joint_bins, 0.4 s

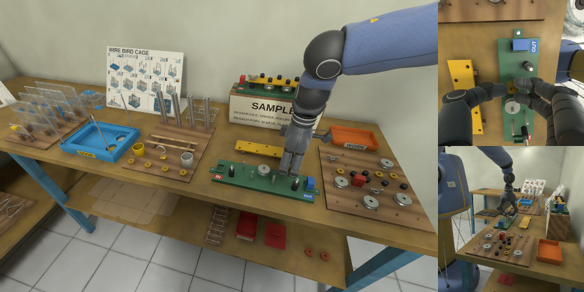R joints 119 23 -114 121 -66 17 6, 620 -26 61, 0 0 -100, -100 0 0, 11, tips 0 -18 159, 15 15 160, -15 16 160. Torso joints 582. Camera 134 26 545, 69 27 -67, 36 -93 0

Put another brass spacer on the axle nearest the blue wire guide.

125 128 127 128 129 125 128 0 128 128 128 128 128 128 128 128 128 128
